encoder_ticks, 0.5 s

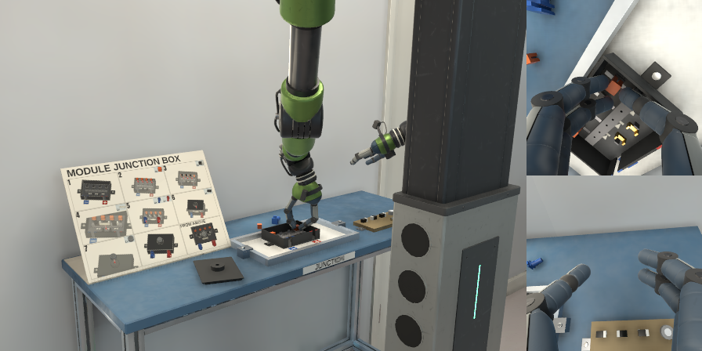R joints 47 -5 98 64 -95 25, 503 -400 1063, 82 2 -58, 3 -100 0, 50, tips 0 -34 145, 12 33 146, -12 33 147. L joints -38 28 44 25 -78 62, 496 -120 895, 27 8 -96, -81 -52 -27, 7, tips 0 14 144, 12 -14 146, -12 -7 144. Torso joints 845. Base. Camera -689 899 1434, 78 -58 -24, -60 -80 0
2578,1992,3165,2776,967,2337,50,0,-34,145,12,33,146,-12,33,147,1616,2364,2548,2330,1165,2752,7,0,14,144,12,-14,146,-12,-7,144,845,0,0,2048

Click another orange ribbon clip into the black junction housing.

2578,1992,3165,2776,967,2337,51,0,-35,145,12,33,146,-12,33,147,1615,2353,2574,2329,1151,2760,12,0,17,145,12,-18,147,-12,-8,144,845,0,0,2048
